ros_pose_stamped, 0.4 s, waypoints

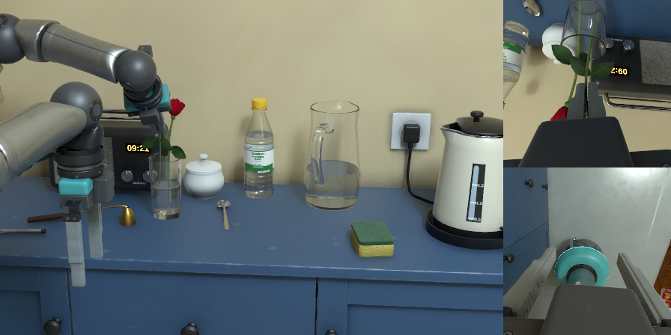R 401 3 127, 0 0 -100, 0 -100 0, 80. L 411 481 191, -1 76 -65, -98 -13 -13, 3. Camera 716 -982 620, -8 94 -33, 100 8 0
right_pose: {position: {x: 0.4010, y: 0.0031, z: 0.1271}, orientation: {x: -1.000, y: 0.000, z: 0.000, w: 0.000}}
right_gripper: {position: 0.0800}
left_pose: {position: {x: 0.4107, y: 0.4813, z: 0.1907}, orientation: {x: -0.701, y: 0.580, z: 0.268, w: 0.318}}
left_gripper: {position: 0.0028}

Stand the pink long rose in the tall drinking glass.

right_pose: {position: {x: 0.4011, y: 0.0029, z: 0.1268}, orientation: {x: -1.000, y: 0.000, z: 0.000, w: 0.000}}
left_pose: {position: {x: 0.4123, y: 0.4804, z: 0.1796}, orientation: {x: -0.657, y: 0.631, z: 0.267, w: 0.313}}
left_gripper: {position: 0.0051}
